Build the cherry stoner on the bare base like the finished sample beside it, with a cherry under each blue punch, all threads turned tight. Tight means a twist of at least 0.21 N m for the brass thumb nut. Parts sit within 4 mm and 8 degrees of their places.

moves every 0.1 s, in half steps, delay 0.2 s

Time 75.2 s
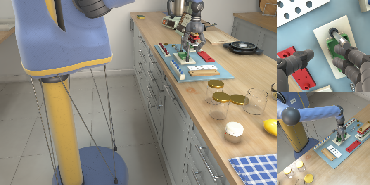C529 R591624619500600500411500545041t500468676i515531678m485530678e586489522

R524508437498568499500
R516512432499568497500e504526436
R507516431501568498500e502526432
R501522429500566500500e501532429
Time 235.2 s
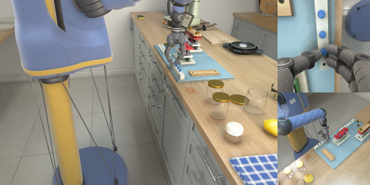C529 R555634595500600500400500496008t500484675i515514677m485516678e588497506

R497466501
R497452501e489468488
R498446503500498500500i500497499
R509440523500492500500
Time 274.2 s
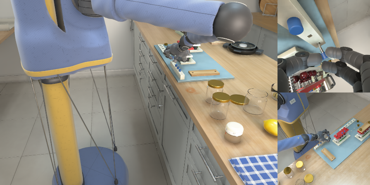C529 R555633605488561578411458519001t500486659i515512661m485507659e568540436

R497508501
hold
hold
Rt500502499i500496498m500499500
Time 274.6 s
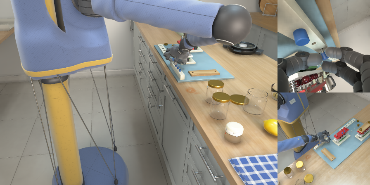C529 R555635604488561578411458519001t500486659i515512661m485507659e568541437

Rt500501500i500499499m500499500
Rt500499500i500501500m500501500
R499498502t500498500i500502500m500503500
Rt500496500i500503500m500505500
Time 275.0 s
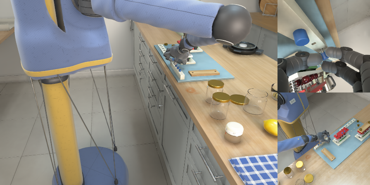C529 R555635604488561578411458519001t500486659i515513661m485506659e568541436

Rt500495500i500504500m500505500
Rt500493500i500507500m500511501
Rt500496500i500505499m500510501
hold
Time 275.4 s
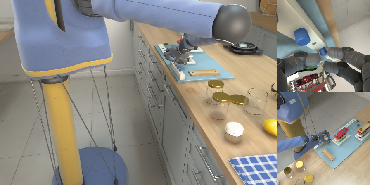C529 R556635604488561578411458519010t500481659i515516661m485511659e568541437

hold
hold
hold
hold
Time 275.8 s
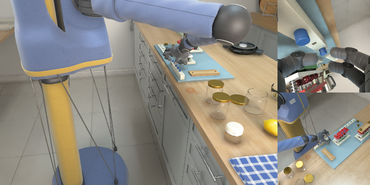C529 R556635604488561578411458519020t500478659i515520660m485520660e568541437

hold
R497472501
R497446501
R496428502498500499500
R493420503494500498500
R495426504476498496500
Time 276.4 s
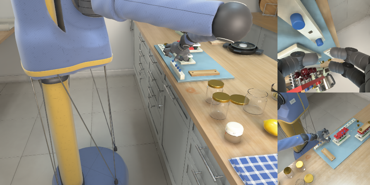C529 R556626604488562578411458520020t500478659i515520660m485520660e567537435

R496436507458498494500e545434570
R498440511449500493500e558420605
R497444508448500492500
R498444506449500490500
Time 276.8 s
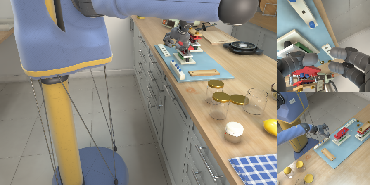C529 R555612604490579560410467528020t500478659i515520660m485520660e575523448

R496442507451500492500
R496444507451500492500
R496446507449500490500e513378652
R497450508452500493500e496382648
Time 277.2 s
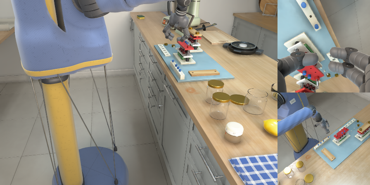C529 R555600604495596529408484537020t500478659i515520660m485520660e583498477

R496456507459500493500e481388628
R495470504470500495500e479414591
R497486501e488460544
R498496499
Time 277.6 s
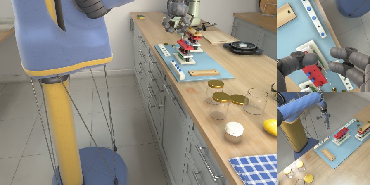C529 R555592605500600501408499539020t500478659i515520660m485520660e580475503

hold
hold
hold
hold
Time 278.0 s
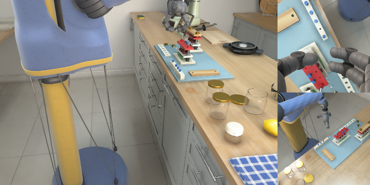C529 R555591604500600500408500539020t500478659i515520660m485520660e580473505

R494498506
hold
hold
hold
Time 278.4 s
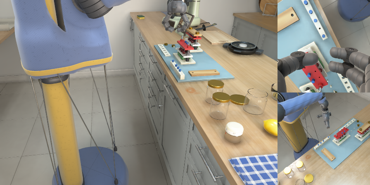C529 R555591605500600500408500539020t500478659i515520660m485520660e580473506

Rt500498502i500502502m500502502
Rt500485512i500515512m500515512
Rt500461520i500540520m500540520
Rt500441516i500553517m500554517
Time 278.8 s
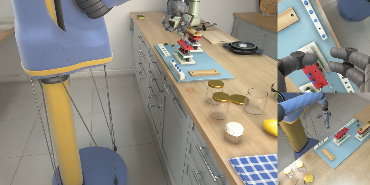C529 R555592605500600500408500539022t500477660i515522661m485521661e580473506

Rt500447505i500548506m500549506
Rt500470498
Rt500486497i500518497m500517497
Rm500509498
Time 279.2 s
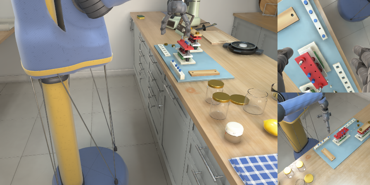C529 R555592605500600500408500539146t500413678i515581680m485581680e580473506

Rt500497499
R496498502t500508500i500492500m500492500
R496502502500496500500t500512500i500488500m500488500e496492499
R497506501500494500500t500511500i500489500m500489500e492484502
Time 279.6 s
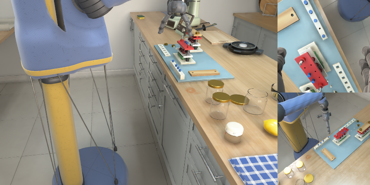C529 R555592605500600500408500539153t500410677i515588679m485588678e580473506

R497510501500494500500t500509499i500490499m500490499e493486503
R496512502500494500500t500507499i500490499m500489499e498494503
R497512501500494500500t500506500i500490500m500489500e500500500
R497512501501494498500t500506500i500489500m500488500e504510498
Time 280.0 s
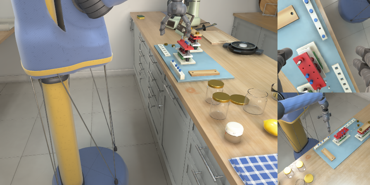C529 R555594605500600499406500535126t500424677i515572678m485572678e578470507

R496512499501494498500t500507500i500488500m500487500
R496512499500494500500t500508500i500489500m500488500
R497512501t500508500i500488500m500488500
R496512502500496500500t500509500i500488500m500488500
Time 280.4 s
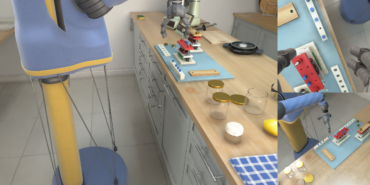C529 R555597605500600500405500530103t500432677i515559678m485557678e579471508

R496512502500494500500t500509500i500488500m500488500
R497512501498494499500t500509500i500488500m500488500
R497512501498494499500t500509500i500488500m500488500
R496512502500496500500t500509500i500488500m500488500
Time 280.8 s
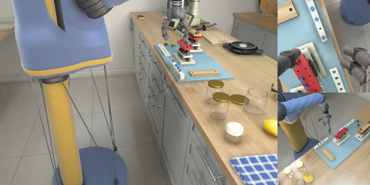C529 R555601605500600499404500527079t500443677i515545678m485543678e580473509

R497512501500496500500t500511500i500488500m500488500
R496512499501494498500t500512500i500488500m500488500
R496512499501494498500t500512500i500488500m500489500
R497512501500496500500t500512500i500494500m500495500
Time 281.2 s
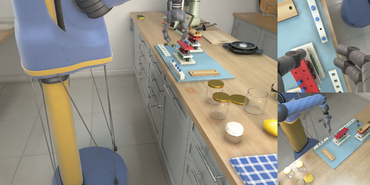C529 R555603605500600499403500523056t500453677i515532678m485531678e581475510

R496512502500496500500t500512500i500494500m500496500
R496512502500496500500t500513500
R497512501500496500500t500501500e503506499
R497512501500494500500t500503499i500496499m500496499
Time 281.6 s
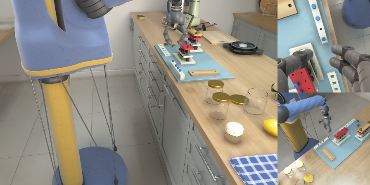C529 R555607605500600500402500520030t500470677i515522678m485522678e582477511

R497512501500494500500t500502500i500499500m500499500
R497512501500496500500t500506499i500498499m500498499
R497512501500496500500t500507498i500497499m500497499
R494512501500496500500t500500501i500501500m500501500
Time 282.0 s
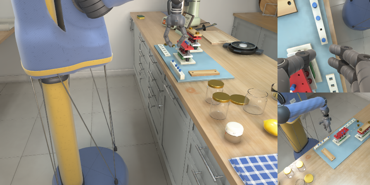C529 R555610605500600499401500516024t500474676i515520678m485520678e582479512

R494512501500496500500t500501500i500499500m500499500e510526495
R497512501501494498500t500500501i500503501m500503501e512532493
R497512501501494498500
R497512501500496500500
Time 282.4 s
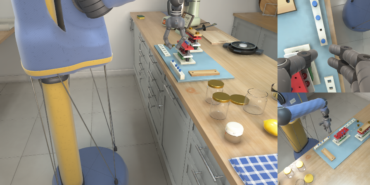C529 R554614605500600500401500512021t500476676i515519678m485520677e584483512

R496512502500496500500
R496512502500496500500
R497512501500496500500
R497512501500496500500
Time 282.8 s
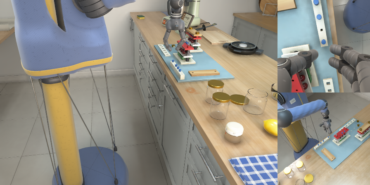C529 R554616605500600500400500509022t500477677i515521678m485521678e585485512

R497512501500494500500
R497512501
R496512499498496499500
R494512501498496499500
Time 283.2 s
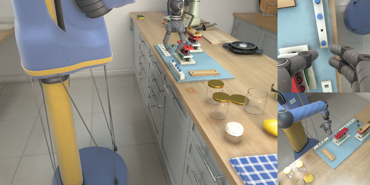C529 R554620605500600500400500505022t500477677i515521678m485521678e586488513

R496512502501496498500
R497512501501496498500
R498512499500496500500
R497512501500496500500
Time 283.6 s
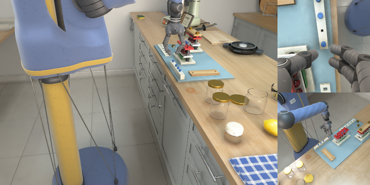C529 R554623605500600500400500502022t500477677i515521678m485521678e586489514

R497512501500496500500
R496512502500496500500
R496512502500496500500
R497512501500496500500e502508501
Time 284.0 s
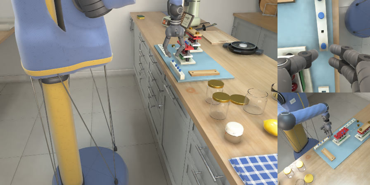C529 R554627605500600500400500499022t500477677i515521678m485521678e587492515

R497512501
R496510499500498500500
R496504499
hold
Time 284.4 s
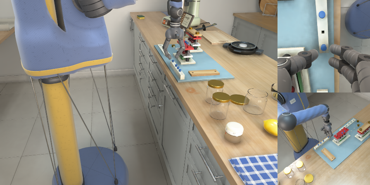C529 R554630605500600500400500497022t500477677i515521678m485521678e588493516

hold
hold
hold
R498498499
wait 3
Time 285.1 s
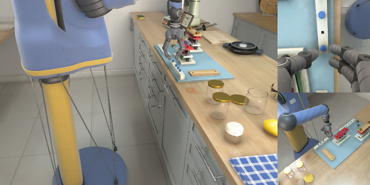C529 R554630604500600500400500497022t500477677i515521678m485521678e588494516

R497512501
R498526499
R500520500
hold
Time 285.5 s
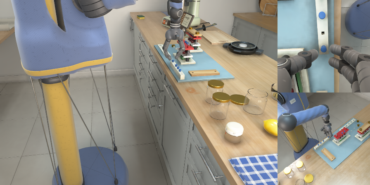C529 R554632604500600499400500497022t500477677i515521678m485521678e588496516

hold
hold
Rt500505500i500495500m500495500
hold
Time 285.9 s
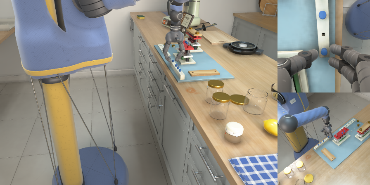C529 R555634604500600500400500497022t500477677i515521678m485521678e589497516

Rt500505500i500494500m500495500
Rt500505500i500494500m500495500
Rt500502500i500499500m500499500
Rt500502499i500498499m500498499
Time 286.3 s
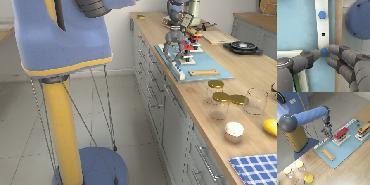C529 R555634604500600500400500497012t500482677i515516678m485517678e589497516

Rt500503498i500497498m500497498
hold
Rt500504499i500496499m500495499
hold
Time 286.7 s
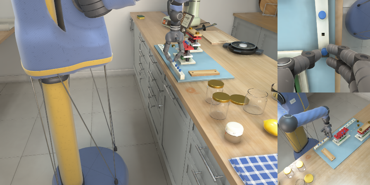C529 R554634604500600500400500496008t500485676i515514678m485516678e589497516

Rt500503500
R497498501
Rm500495498
R497490501
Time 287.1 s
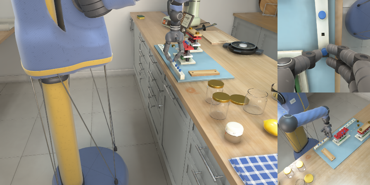C529 R554634604500600500400500496007t500485676i515514678m485516678e589497516

R497476501
R496460502
R496450502e490464486
R506440509500498500500
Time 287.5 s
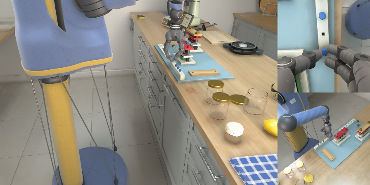C529 R555629604500600500400500497005t500486676i515514678m485511677e588494515

R525432524500494500500
R544426538498490499500
R563420551498486499500e482452512
R572420562500484500500e482456524
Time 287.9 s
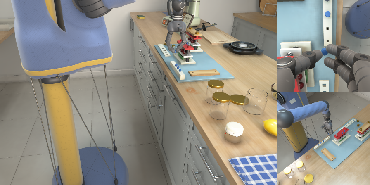C529 R560615609500600500400500492005t500486676i515514678m485511677e585484514

R579426566500484500500e485464531
R568458557500486500500e491482535
R549500542499488497500e501506534
R530520524499492497500
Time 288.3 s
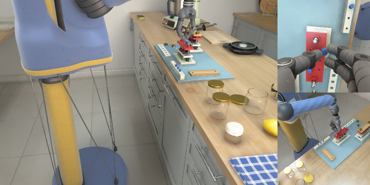C529 R577601622499600499402499480005t500486676i515514678m485511677e581476521

R509518508
R497508501
R494502498
hold
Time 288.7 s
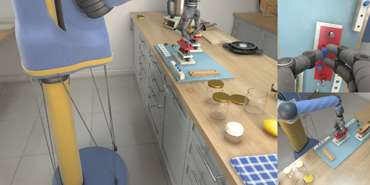C529 R581605625500600499403499477005t500486676i515514678m485511677e582478524

hold
hold
R501506503
R501514503
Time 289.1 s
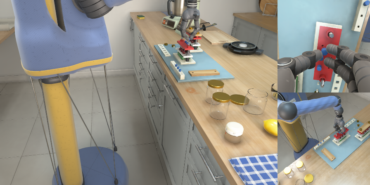C529 R581605625500600499403500477005t500486676i515514678m485511677e582478524

R499516502
R499512502
R497512501
R497514501
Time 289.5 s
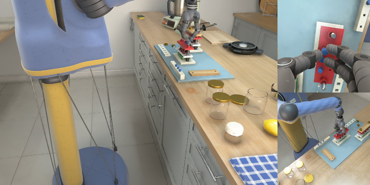C529 R582608625500600499403500477005t500486676i515514678m485511677e583481525

R499518502
R498518503
hold
R497500501
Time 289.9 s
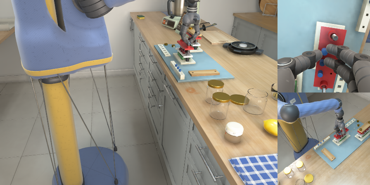C529 R582613625500600499403500477005t500486676i515514678m485511677e584483526

hold
hold
R496498502
R496500502t500501500i500499500
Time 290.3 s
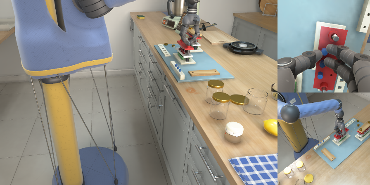C529 R582613625500600499403500477005t500486676i515514678m485511677e584484526

Rt500499500i500501500m500501500
R497496501t500498500i500502500m500503500
Rt500497500i500502500
Rm500502500
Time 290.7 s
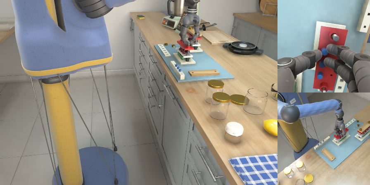C529 R582613625500600499403500477007t500484677i515516678m485512677e584484526

hold
Rt500499500m500502501
R497496501t500496500i500504500m500506501
R497486501t500495500i500505500m500507501
R493476500e495484492
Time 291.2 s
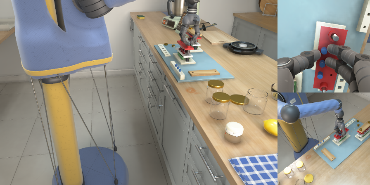C529 R582613625500600499403500477013t500481677i515517678m485516677e584484526

R473474490
R450478477500502500500
R426496456500504500500
R411518435500504500500e505510456
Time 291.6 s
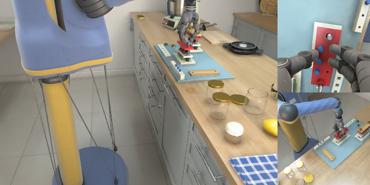C529 R576608622500600500402500478022t500477677i515521678m485521678e583480523

R416536416500506500500e508516441
R435544405499506502500
R458552396499504502500
R476556398499504502500
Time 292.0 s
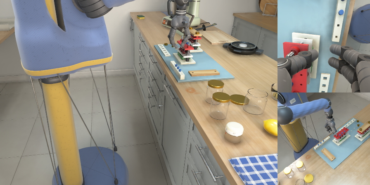C529 R560615605501600500402501482022t500477677i515521679m485521678e584483511

R488554420e507542431
R493546448499502502500e504534457
R494530477
R496514495
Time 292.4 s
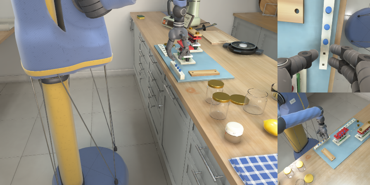C529 R557626588500600500401500484022t500477677i515522679m485521678e586490498

R498504503
hold
hold
hold
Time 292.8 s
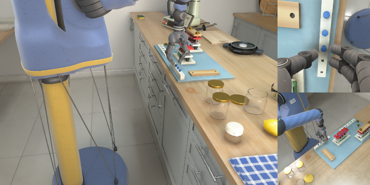C529 R557630586500600500401500484022t500477677i515522679m485521678e586493496

R497512501
R497526501
R497520501
hold
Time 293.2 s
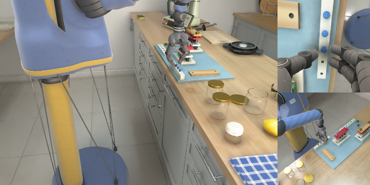C529 R557633586500600500401500484022t500477677i515522679m485521678e587496497

hold
hold
Rt500504500i500495500m500497501
Rt500505500i500494500m500496501
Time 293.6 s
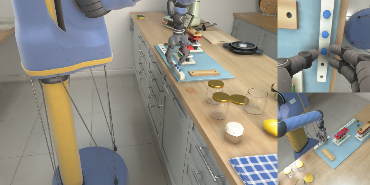C529 R557634586500600500401500484022t500477677i515522679m485521678e587496497

Rt500505500i500494500m500495500
Rt500505500i500494500m500494500
Rt500501499i500498499m500498499
Rt500504499i500496499m500496499
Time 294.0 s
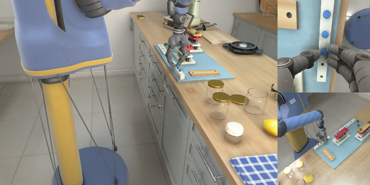C529 R557634586500600500401500484011t500483677i515515679m485516678e587496497

Rt500505498i500496498m500496498
Rt500504499m500497499
Rt500502500i500497499
hold
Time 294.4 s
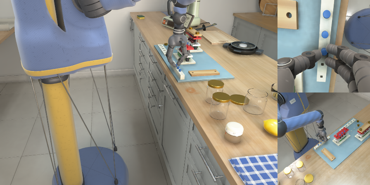C529 R557634586500600500401500484007t500485676i515514678m485514678e587496497

Rt500502499
R497494501
R497482501
R497468501
